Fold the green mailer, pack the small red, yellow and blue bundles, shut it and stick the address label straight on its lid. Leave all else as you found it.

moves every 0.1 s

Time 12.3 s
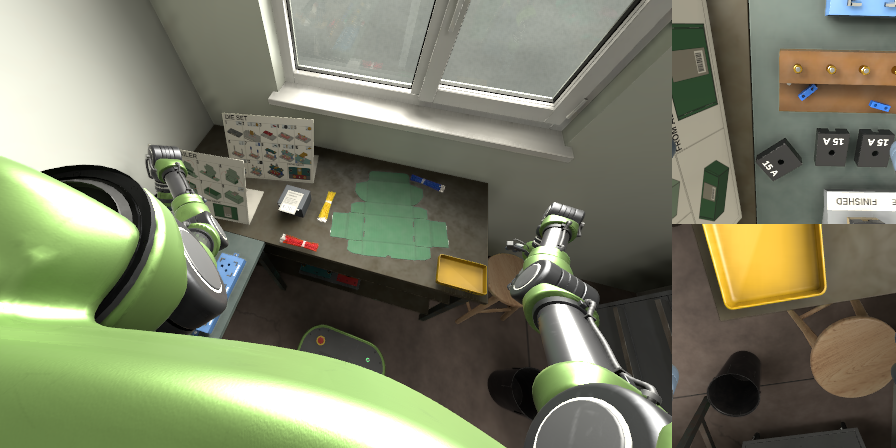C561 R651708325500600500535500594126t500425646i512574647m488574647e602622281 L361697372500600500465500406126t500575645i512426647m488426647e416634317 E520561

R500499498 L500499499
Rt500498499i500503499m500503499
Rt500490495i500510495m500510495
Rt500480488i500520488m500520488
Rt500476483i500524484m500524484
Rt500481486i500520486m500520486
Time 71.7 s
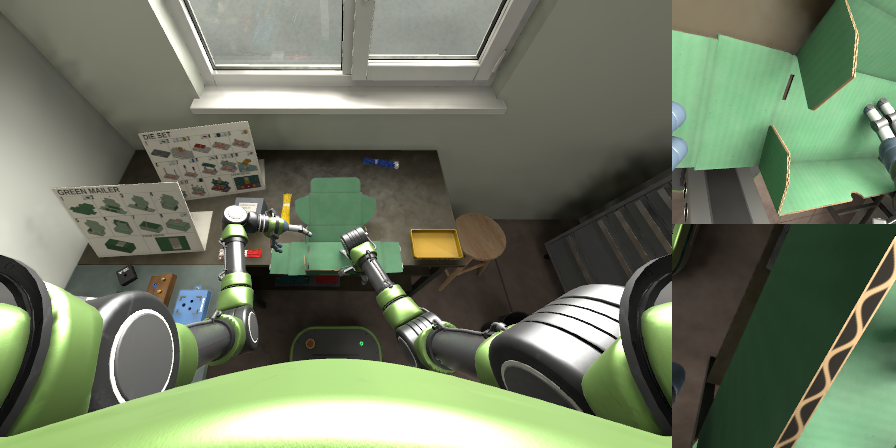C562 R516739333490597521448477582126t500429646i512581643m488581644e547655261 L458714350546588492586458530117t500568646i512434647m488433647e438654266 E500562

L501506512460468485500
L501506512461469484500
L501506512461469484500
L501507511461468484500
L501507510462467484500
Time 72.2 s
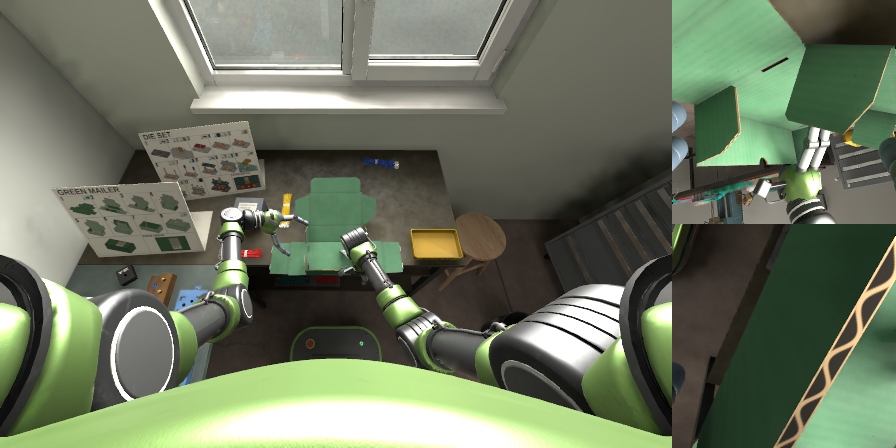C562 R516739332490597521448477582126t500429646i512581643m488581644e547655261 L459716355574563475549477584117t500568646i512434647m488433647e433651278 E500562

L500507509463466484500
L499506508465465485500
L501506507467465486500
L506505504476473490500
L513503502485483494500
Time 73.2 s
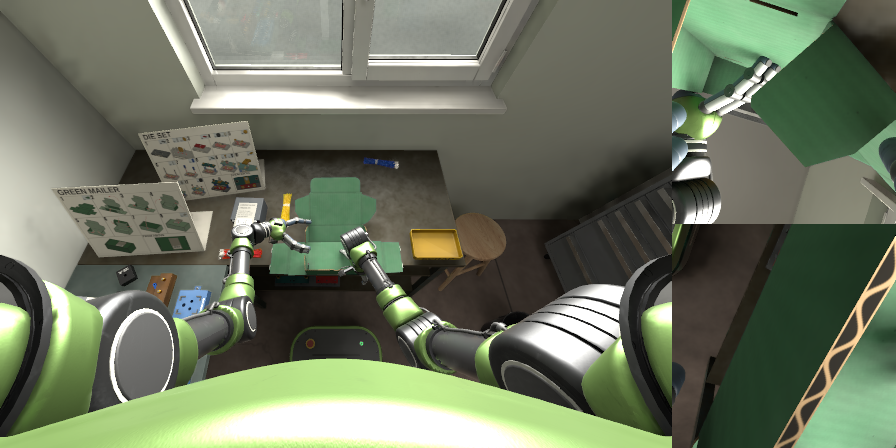C562 R516739333490597521448477582126t500429646i512581643m488581644e547655261 L470718358594535494499521598117t500568646i512434647m488433647e436653272 E500562

L509501482498500500500
L504498475501500500500
L502495471505500500500
L501495468507500500500
L501498466506500500500t500499500
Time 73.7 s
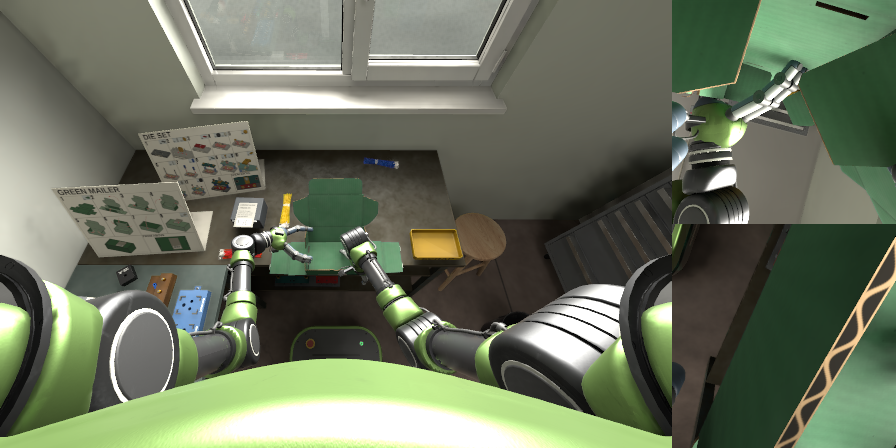C562 R516739333490597521448477582126t500429646i512581643m488581644e547655261 L471717347593535496499516599118t500569645i512434647m488433647e439655260 E500562

L501502466
L501505468503500500500t500498500
L501511475507500500500
L501516482512500500500
L501520489514500500500
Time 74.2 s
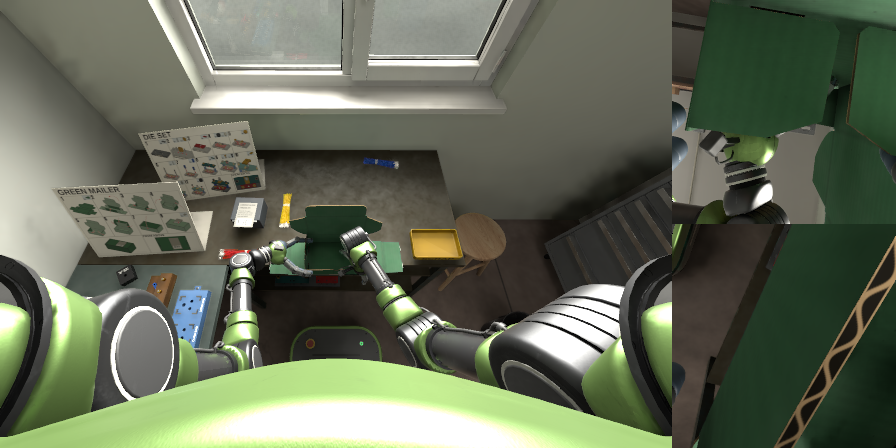C562 R516739333490597521448477582126t500429646i512581643m488581644e547655261 L472720336593536500498504600117t500568645i512434647m488433647e442655248 E500562

L502521493512500500500
L502516497507500500500t500499501
Rm500494503 L502513498
hold
Lt500496502
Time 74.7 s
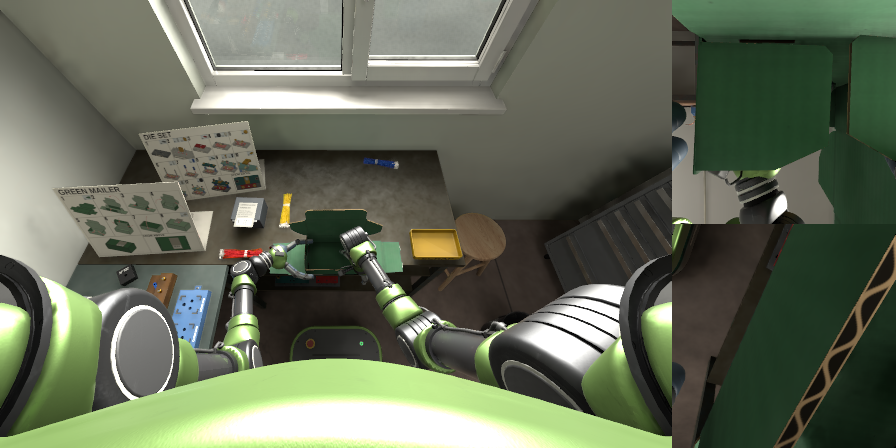C562 R516739333490597521448477582126t500429646i512582643m488581643e547655262 L472723336593536505498491600120t500571645i512434647m488433647e443655248 E500562

Lt500495502
Lt500494502
Li500508501m500509501
hold
Li500508501m500509501
Li500506500m500507500
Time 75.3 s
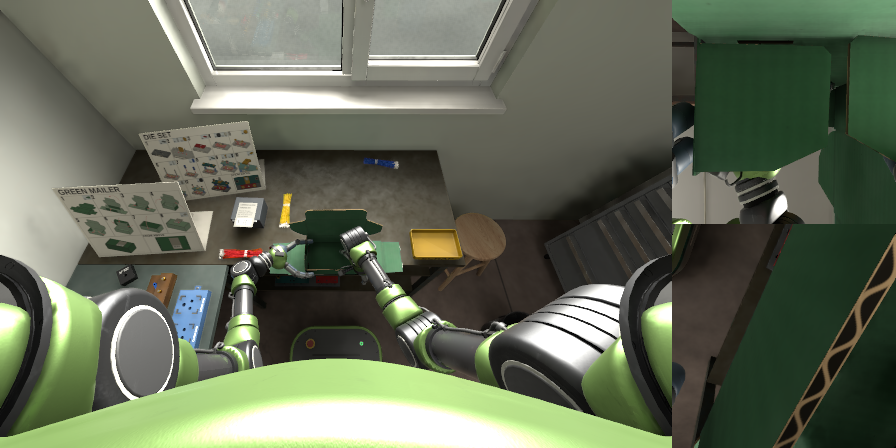C562 R516739333490597521448477582126t500429646i512582643m488581643e547655262 L472723336593536505498490600112t500570645i512441648m488441648e443655248 E500562

Li500506499m500506499
Li500505499m500506499
Li500504499
Li500506499m500504500
Rt500496500 Li500506499m500505500
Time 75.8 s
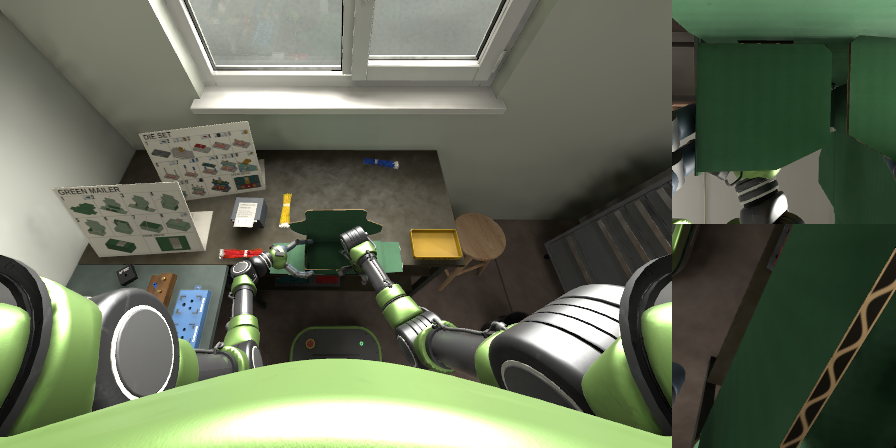C562 R516739333490597521448477582126t500429646i512582643m488581643e547655262 L472723335593536505498490600105t500570645i512447647m488448647e443655248 E500562

Li500507499m500505500
Rt500496500i500491505m500491504 Li500507499m500505499
Ri500489505m500490504 Lm500503499
Ri500488506m500488505 Li500505501m500499500
Ri500487506m500488505
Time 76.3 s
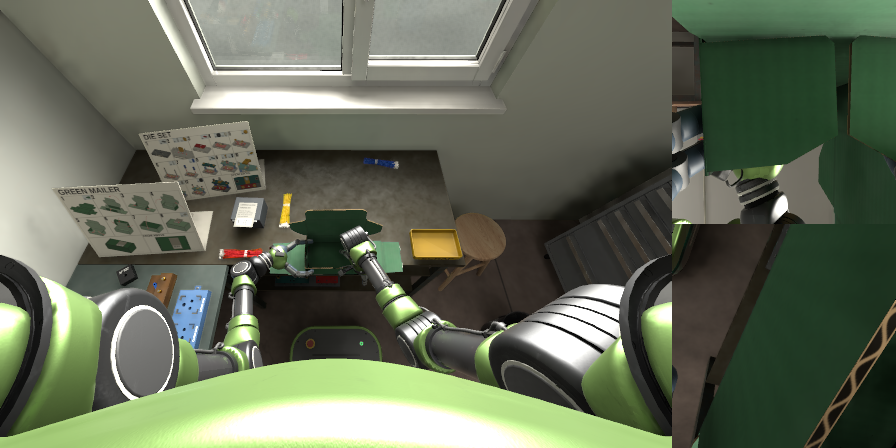C562 R515739333490597521448477582126t500424645i512581644m488580644e547655262 L472723335593536506498490600102t500570645i512451646m488452646e443655248 E500562

R499505499i500486506m500487505
R498490497498499499500i500485506m500486505 Li500497501m500498501
R497480496499499500500i500484506m500486505 Li500496501m500498500
R498482497i500486505m500489504 Li500496500
R498489500i500499500m500501500 Li500499500
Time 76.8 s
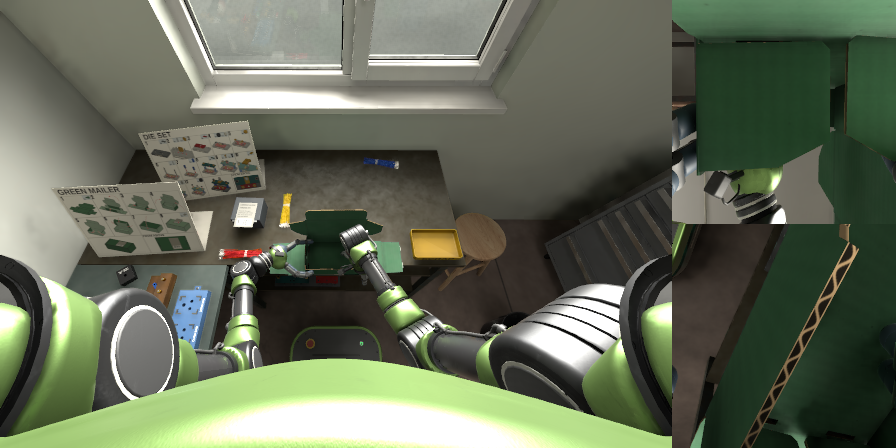C562 R515734332489597521447476582125t500424646i512566650m488566649e548655259 L472722335593536505498490600105t500569645i512446647m488448647e443655247 E500562

Ri500507497m500507498 Li500502499m500501500
Ri500509497 Lm500502500
R500500501500500500500m500505498 L500500501500500500500
Ri500503499
R500500500
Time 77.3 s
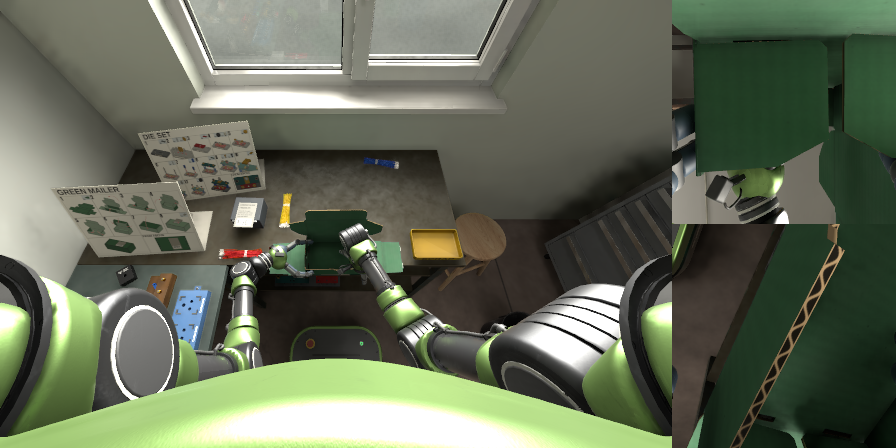C562 R515733332490597521447477582126t500424646i512573647m488573647e548655259 L472722335593537506498488599103t500568646i512446646m488448646e443655246 E500562

L500501500i500505501
Li500508501m500503501
Li500511501
R501498498 L501504498496500500500i500512501m500503501
R501494498502500501500 L502508497493501499500i500511501m500501500
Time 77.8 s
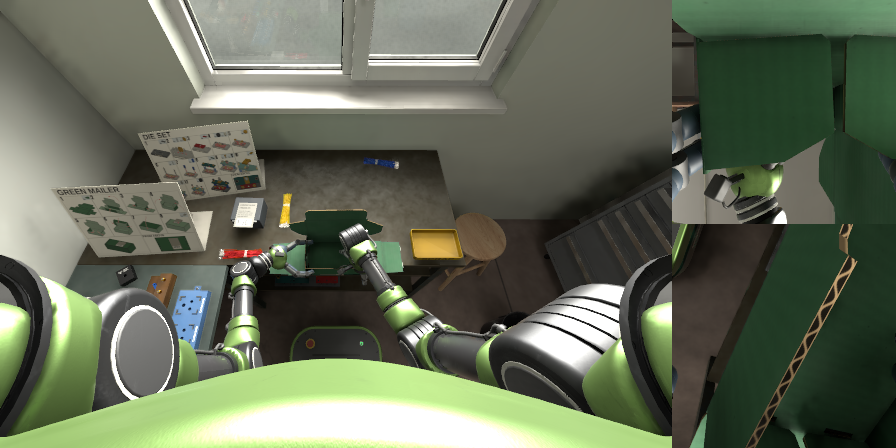C562 R515733331490597521447477582126t500424646i512574647m488574647e548655259 L472722335593536505498490600100t500568646i512450647m488451647e443655246 E500562

R500484496508500505500 L503509496492501499500i500510500m500499500
R499472493515500510500 Li500498499
R499461491519499512500 Li500496498
R501454489518499511500 Li500494498
R505452488515501509500 Li500496498m500499499
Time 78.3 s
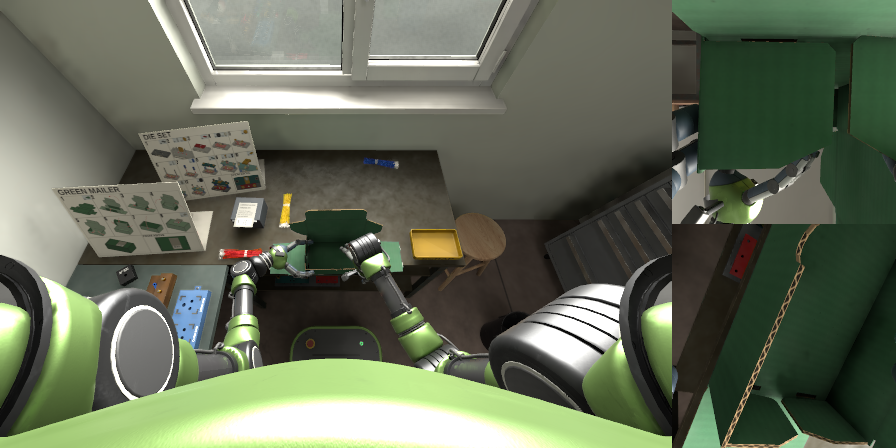C562 R514721329478589539451455575126t500424646i512574647m488574647e555655244 L472722335593536504499491600104t500570645i512447646m488449647e443655248 E500562

R511453488512504508500 Li500499500
R529466489509517508500 Li500502501
R550483492506532508500 Lm500502499
R563496497501545509500 Li500503501m500503500
R567501503497552511500 Li500503501m500504500
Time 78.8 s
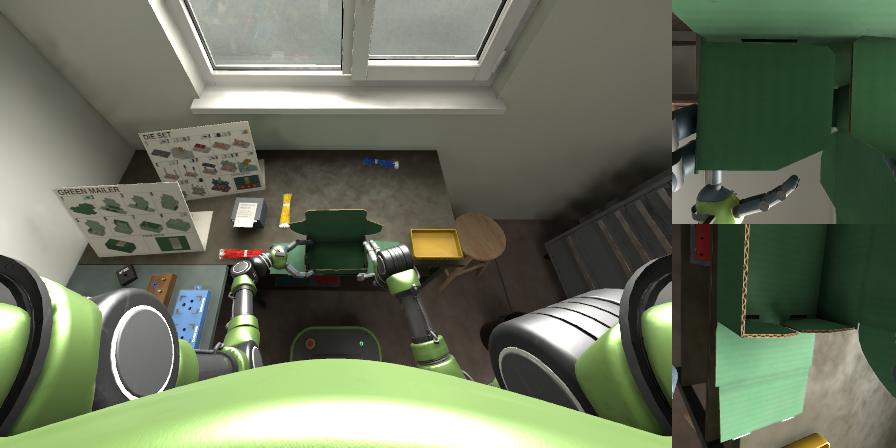C562 R532708326487581557488442580126t500424646i512574647m488574647e559652226 L472722335593536505498491600105t500570645i512447646m488448646e443655248 E500562

R562502510493555513500 Li500505502m500505501
R555503515490555514500 L501509499
R546503519487554515500
R538502521484552515500
R531502522482551516500
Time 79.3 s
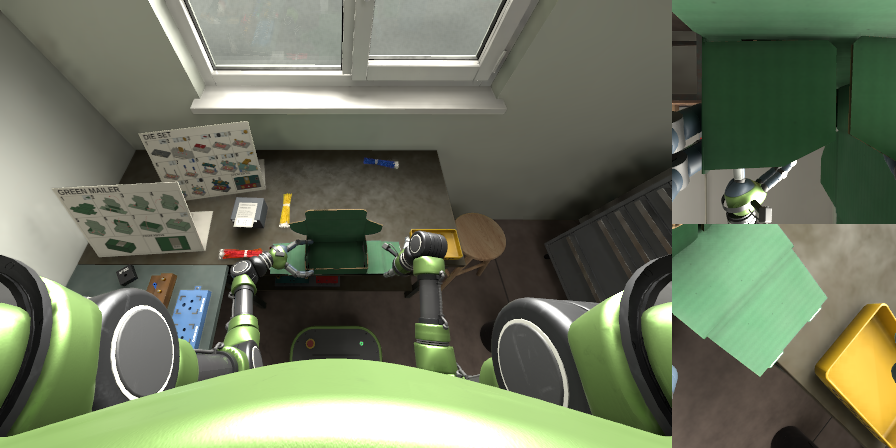C562 R554709332510590542563461567126t500424646i512574647m488574647e550654233 L472722335593536504499491600103t500570645i512450648m488451647e443655248 E500562

R526502522481549516500
R520502520481548516500
R516502519480548516500
R511502517479547517500
R508503516478546517500
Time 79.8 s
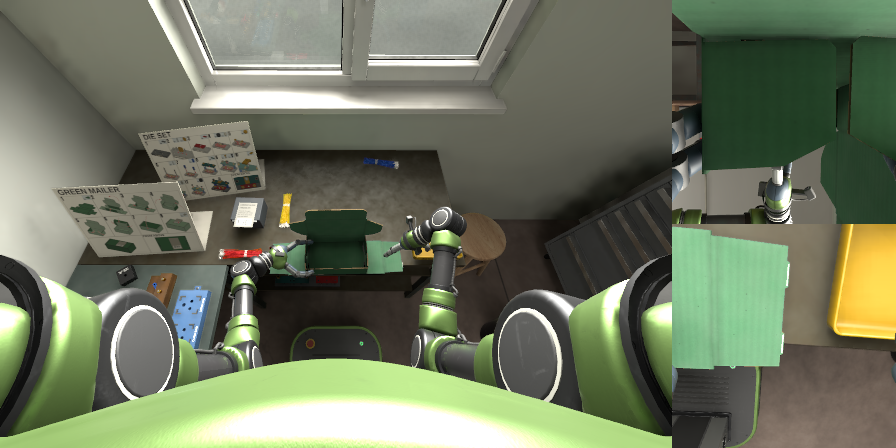C562 R562710339504600507599496512126t500424646i512574647m488574647e553655253 L472722335593536504499491600102t500570645i512450648m488452647e443655248 E500562

R503504514478545518500
R500504512478544518500
R496505509478543519500
R493506507478541519500
R489507505478540520500
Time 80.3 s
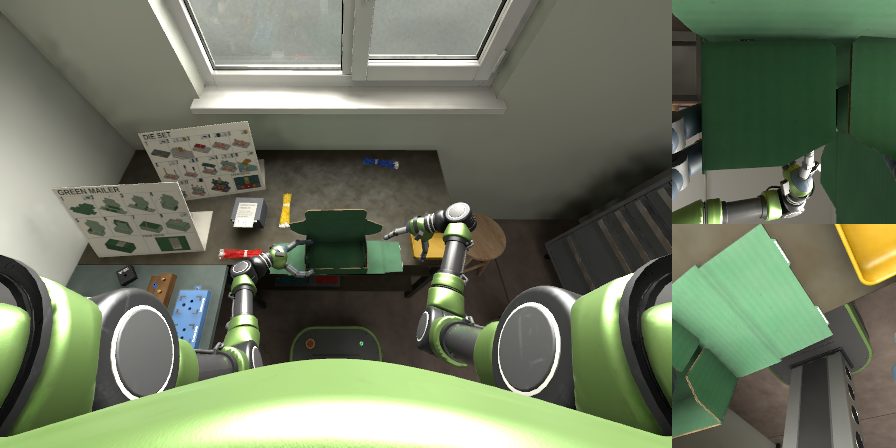C562 R561712343475595483587514453126t500424646i512574647m488574647e558654265 L472722335593536504499491600102t500570645i512450648m488452647e443655247 E500562

R485508503478539521500
R481509501478538523500
R477510500479536524500
R473511498480535525500
R470511497481533526500
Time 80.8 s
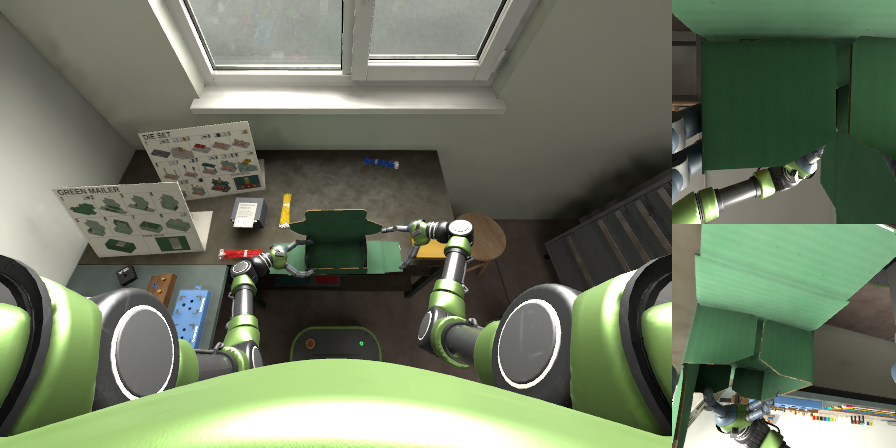C562 R550716343430569482537513408126t500424646i512574647m488574647e559654264 L472722335593536504499491600102t500570645i512450648m488452647e442655247 E500562

R466513495482531527500
R463513494483530528500
R469511495488523522500
hold
hold
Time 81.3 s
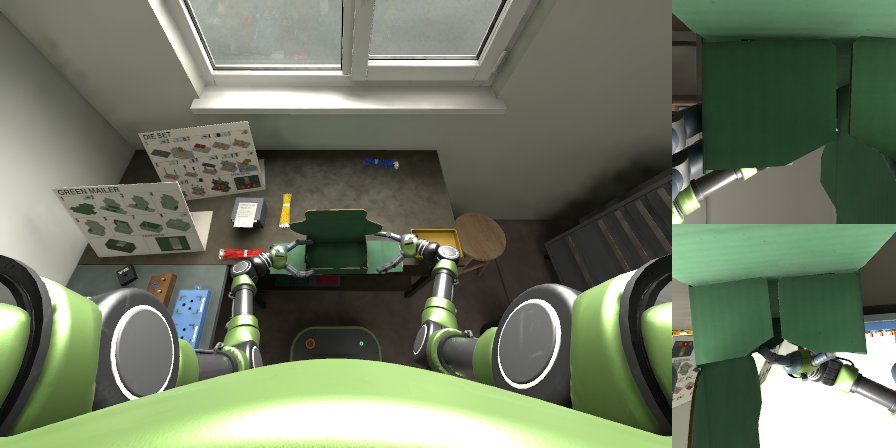C562 R538719342409541499501501400126t500424646i512574647m488574647e555655257 L472722335593536504499491600102t500570645i512450648m488452647e443655248 E500562

R499501500499501501500
hold
hold
R493502502t500495497i500506497m500506497
R487505503t500486491i500514491m500514491
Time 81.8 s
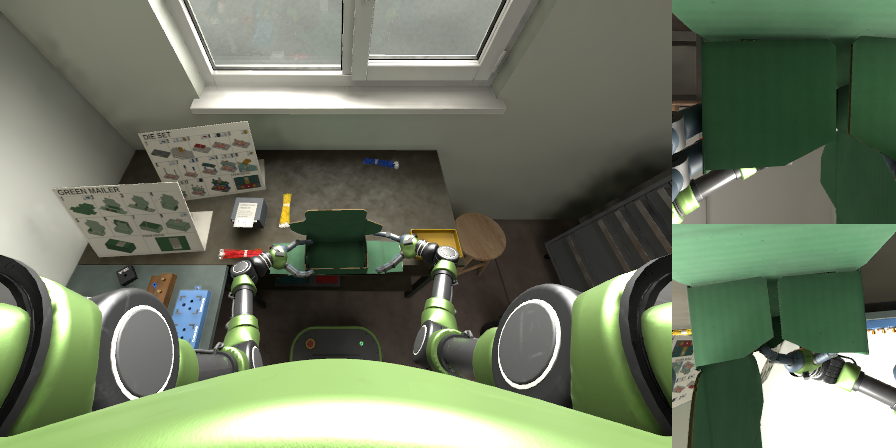C562 R536719342409540499501500400126t500422644i512576646m488576645e555655257 L472722335593536504499491600102t500570645i512450648m488452647e443655248 E500562

R482507503t500485490i500515490m500515490
R481508502
R480509502
R478510501
R476510500
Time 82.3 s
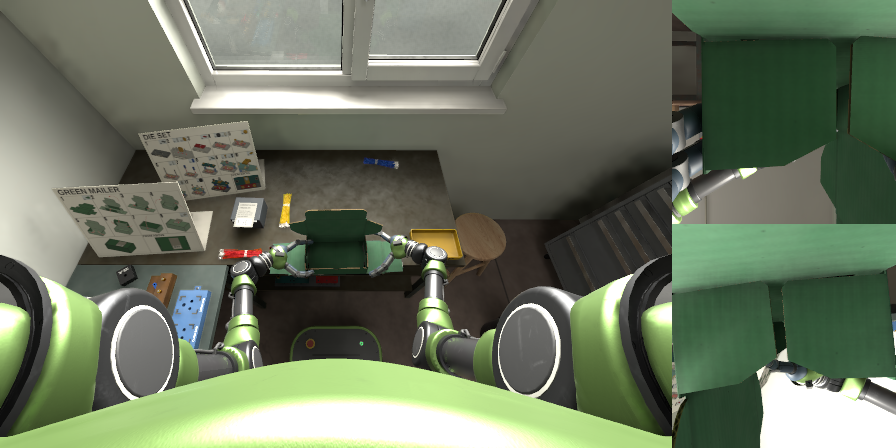C562 R528723343409540499501500400126t500409635i512589637m488590636e554655257 L472722335593536504499491600102t500570645i512450648m488452647e443655248 E500562

R477510500
R484508500
R492504500
hold
hold
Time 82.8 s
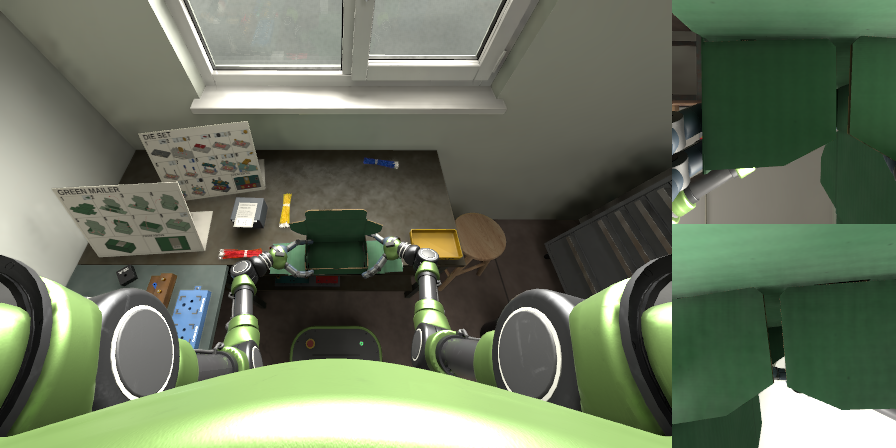C562 R523725342409540499501500400126t500409635i512590637m488590636e554655257 L472722335593536504499491600102t500570645i512450648m488452647e443655248 E500562

R499500501
hold
Rt500509507i500492506m500493506
Rt500513509i500488508m500489508
Rt500514509i500488508m500488508
R500501500500499500500t500505502i500492504
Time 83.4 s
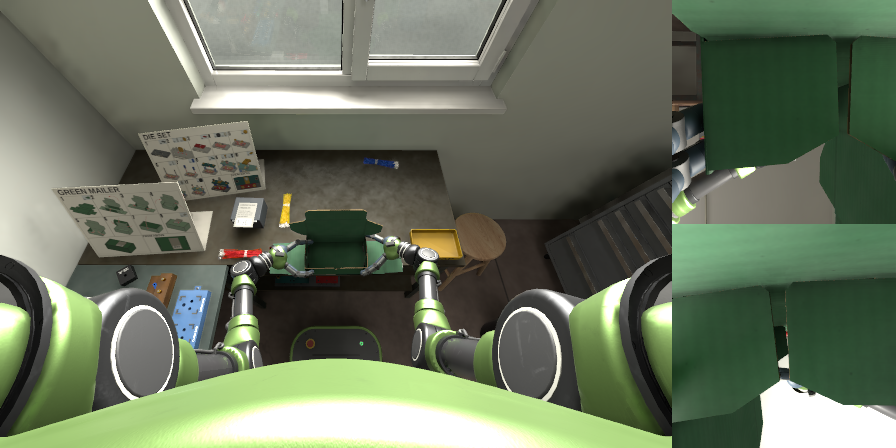C562 R523725343409540500501500400126t500417642i512580644m488583642e554655256 L472722335593536505499491600101t500570645i512450648m488452647e443655247 E500562

R499501499t500512505i500495502m500493503 Li500498498m500497500
Rt500524508i500488504m500485505 Li500497497
Rt500533510i500482506m500479507 Li500494496
Ri500481506 Li500498499
Ri500480505 Li500501501
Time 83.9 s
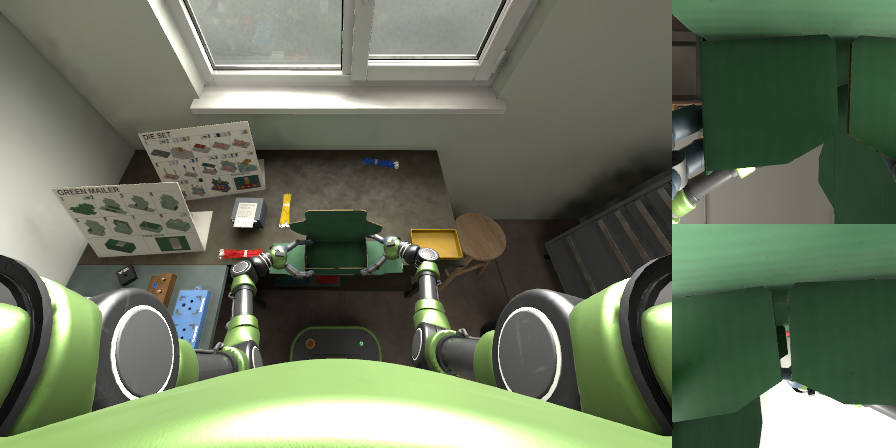C562 R523725343409540499501500400126t500421643i512578644m488579643e554655257 L472722335593536505498491600104t500570645i512447645m488450647e442655247 E500562

Ri500480506
hold
R499500500500500500500 L499500500500500500500
hold
hold
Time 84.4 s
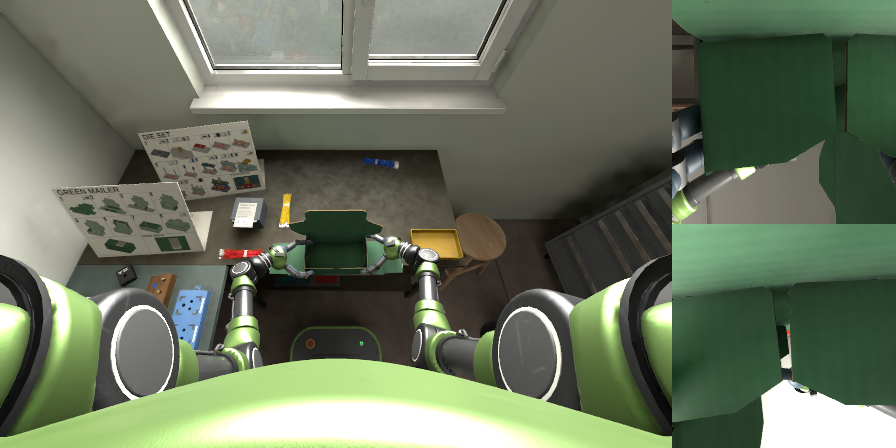C562 R523725342408540500500500400126t500422643i512578644m488579643e554655255 L472722334593537506498489599101t500568646i512449646m488450647e443655246 E500562

Rt500527507i500479506 L500501500
Li500501501
Li500502501
Ri500478507m500481507 L501504498496500499500
R498501500499499499500 L503508497493501499500i500503501
R498501500499498499500 L503509497493501499500i500503501
